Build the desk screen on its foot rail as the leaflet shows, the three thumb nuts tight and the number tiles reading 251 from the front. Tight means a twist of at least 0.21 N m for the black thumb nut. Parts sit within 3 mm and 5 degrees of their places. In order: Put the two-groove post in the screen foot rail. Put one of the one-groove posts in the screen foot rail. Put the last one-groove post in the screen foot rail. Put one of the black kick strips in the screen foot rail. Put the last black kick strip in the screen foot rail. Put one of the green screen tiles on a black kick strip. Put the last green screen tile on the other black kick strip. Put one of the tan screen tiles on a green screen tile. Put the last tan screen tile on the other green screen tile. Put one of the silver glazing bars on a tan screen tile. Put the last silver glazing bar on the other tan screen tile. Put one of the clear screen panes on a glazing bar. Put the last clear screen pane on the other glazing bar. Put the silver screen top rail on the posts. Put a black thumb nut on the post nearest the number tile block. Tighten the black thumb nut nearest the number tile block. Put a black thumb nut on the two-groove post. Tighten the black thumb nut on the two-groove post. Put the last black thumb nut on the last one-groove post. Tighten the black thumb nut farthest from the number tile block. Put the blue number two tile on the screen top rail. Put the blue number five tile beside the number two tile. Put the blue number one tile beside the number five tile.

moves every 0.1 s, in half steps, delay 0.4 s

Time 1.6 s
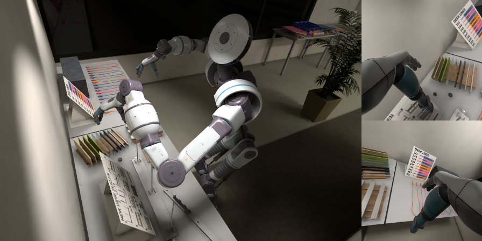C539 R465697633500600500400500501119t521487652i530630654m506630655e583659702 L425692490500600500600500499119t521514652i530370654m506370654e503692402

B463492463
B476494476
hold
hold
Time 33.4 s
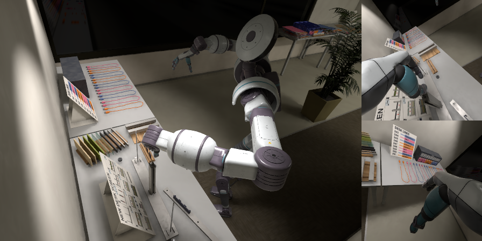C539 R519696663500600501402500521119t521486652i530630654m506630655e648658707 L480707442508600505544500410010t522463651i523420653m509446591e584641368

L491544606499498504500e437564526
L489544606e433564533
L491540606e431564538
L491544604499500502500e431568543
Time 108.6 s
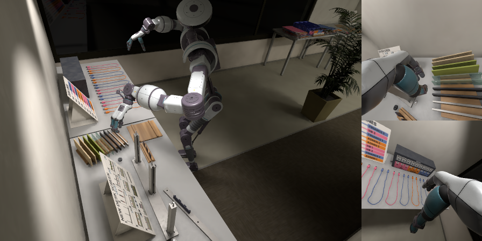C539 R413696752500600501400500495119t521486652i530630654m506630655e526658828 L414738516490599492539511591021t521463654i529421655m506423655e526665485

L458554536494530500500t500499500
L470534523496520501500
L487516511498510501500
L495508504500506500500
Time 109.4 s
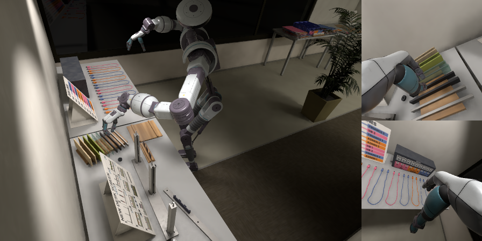C539 R413696752500600501400500495119t521486652i530630654m506630655e526659828 L398756528489599488570516570013t522459653i529426655m506425655e514676489

L503524503501500502500
L506550504
L507566508
L504560505501500502500
L501554504
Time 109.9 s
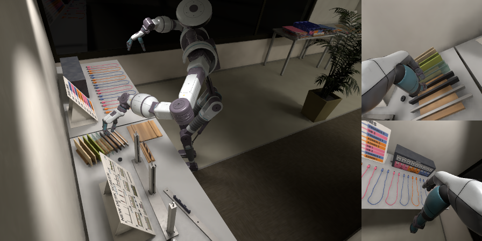C539 R413696752500600501400500495119t521486652i530630654m506630655e526659828 L398756528489599489570516570013t522459653i529426655m506425655e514676489

L497546499
L495532498e491508505
L497522499
hold
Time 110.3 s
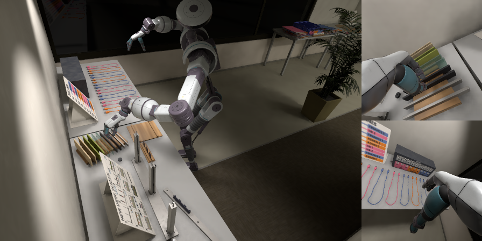C539 R413696752500600501400500495119t521486652i530630654m506630655e526659828 L399769529488599489570516570013t522459653i529426655m506425655e513682491

hold
L499506498m500497501
hold
Lt500502500
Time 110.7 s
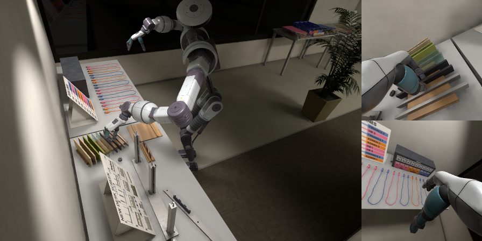C539 R413696752500600501400500495119t521486652i530630654m506630655e526658828 L399774529488599489570516570011t522458653i529426655m506428654e512683492

Lt500497500i500505500m500502501
Lt500496500i500507499m500504500
Li500507499m500504500
Lt499500500m501500500
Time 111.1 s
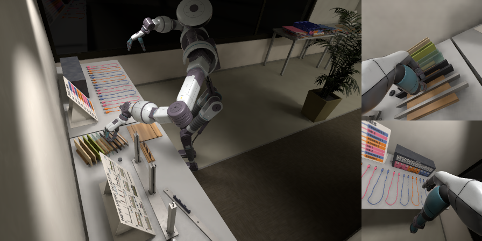C539 R413696752500600500400500495119t521486652i530630654m506630655e526658828 L399774529488599489570516570011t522457653i529426655m506427654e512683492

Lt500494498i500504498m500501499
Lt501487496i500508497m500503499
Lt502482494i500511496m500505498
hold
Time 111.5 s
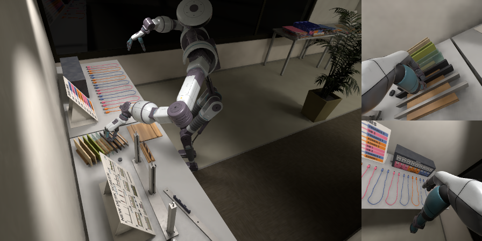C539 R413696752500600500400500495119t521486652i530630654m506630655e526658828 L399774529488599489570516570005t522456653i529431655m506430654e512683492

hold
hold
L497490497512500487500
L497472492522502477500
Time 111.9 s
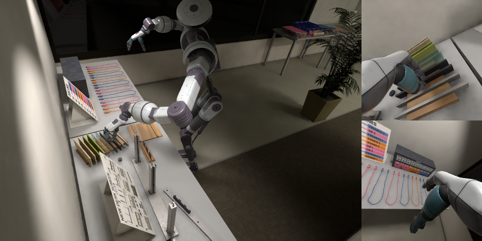C539 R413696752500600500400500495119t521486652i530630654m506630655e526658828 L399774529488599489570516570003t522454653i530432655m506431654e512683492

L509440478519502483500
L528418465508502493500
L544412446500504500500
L557422433498506501500
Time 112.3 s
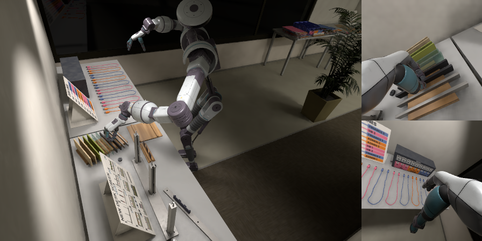C539 R413696752500600501400500495119t521486652i530630654m506630655e526658828 L399772529495600495571507570003t522454653i530432655m506431654e512681491

L560430424
L559434422499504498500
L557436422499506498500
L557434422500506500500
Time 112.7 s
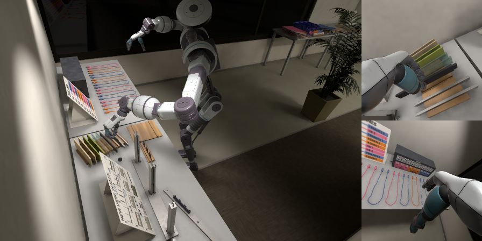C539 R413696752500600500400500495119t521486652i530630654m506630655e526658828 L406756520497600498573504568003t522454653i530432655m506431654e524668486

L560432424500506500500
L560432425498504501500
L560432424498504501500e588438509
L558434424498506501500
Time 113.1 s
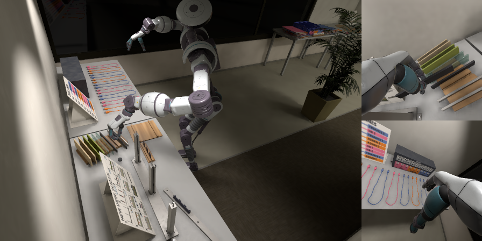C539 R412696752500600500400500495119t521486652i530630654m506630655e526659828 L418743504497600497575504566003t522454653i530432655m506431654e542653483

L559438422500506500500
L562444418499506498500
L563448416497506499500
L565454413498506501500
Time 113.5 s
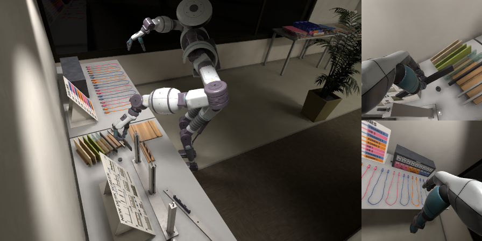C539 R413696752500600500400500495119t521486652i530630654m506630655e526659828 L430729489496600496578505563003t522454653i530432655m506431654e560640484

L567458413498506501500
L567460413e559456528
L567460413498504501500e552460528
L567462413498506501500e548462527
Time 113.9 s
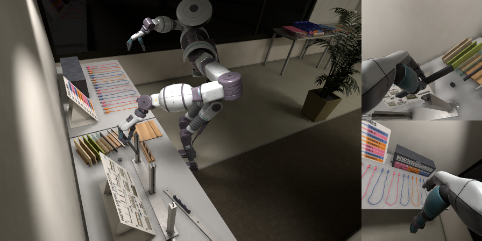C539 R413696752500600500400500495119t521486652i530630654m506630655e526658828 L443719472497600495580506559003t522454653i530432655m506431654e575628489

L568468410498506501500e541464526
L568472410500506500500e536474523
L569476407500506500500e532486518
L569476408498506501500e533502516
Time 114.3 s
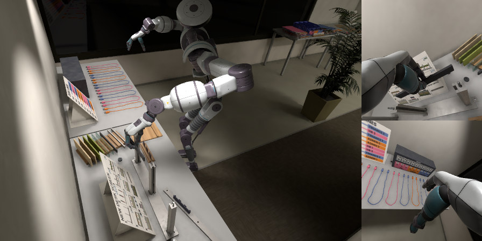C539 R413696752500600500400500495119t521486652i530630654m506630655e526658828 L457711455496600493582507556003t522454653i530432655m506431654e586619495

L567476408496506501500
L570482409498506501500
L569484408498506501500
L570490405498506501500
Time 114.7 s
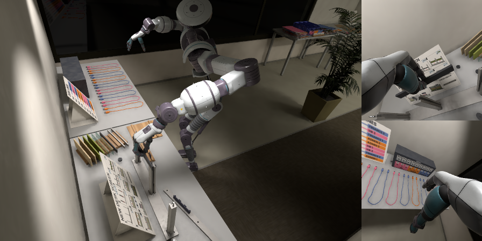C539 R413696752500600500400500495119t521486652i530630654m506630655e526658828 L470705436495600493585508553003t522454653i530432655m506431654e593616499

L568494406498508501500
L566496411496506501500
L549500434497504499500
L529504462497502499500
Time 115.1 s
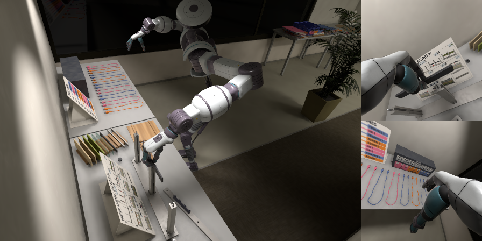C539 R413696752500600500400500495119t521486652i530630654m506630655e526659828 L485702418494600492587509549003t522454653i530432655m506431654e599624499

L510506486
L503506497
hold
hold
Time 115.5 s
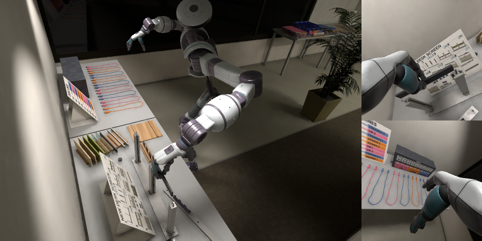C539 R413696752500600500400500495119t521486652i530630654m506630655e526659828 L495702404493599491588510546003t522454653i530432655m506431654e600633498

hold
L497520499
L495540498502498499500
L493550498
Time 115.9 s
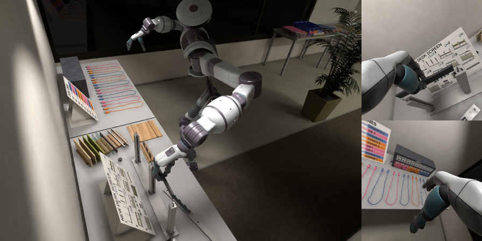C539 R413696752500600501400500495119t521486652i530630654m506630655e526659828 L495703403494599491588510546003t522454653i530432655m506431654e600633498

L495544498
L499528503
L499512504503500501500
L501508502505500502500
L501510497510500505500
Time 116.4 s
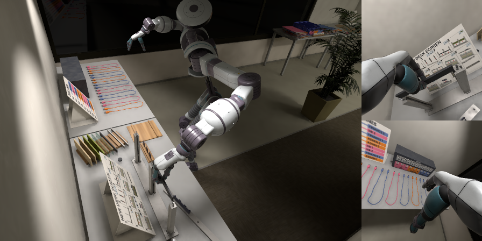C539 R413696752500600501400500495119t521486652i530630654m506630655e526659828 L494711403494599492588509546003t522454653i530432655m506431654e598635497

L501510496
L501506497
hold
hold
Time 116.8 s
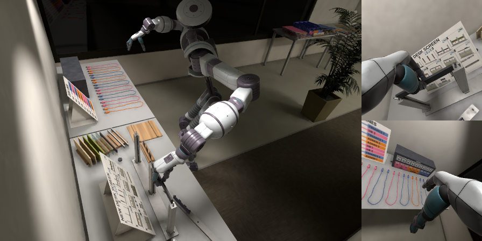C539 R413696752500600500400500495119t521486652i530630654m506630655e526659828 L494714404493600494588509547003t522454653i530432655m506431654e597638496

hold
hold
hold
L499542498
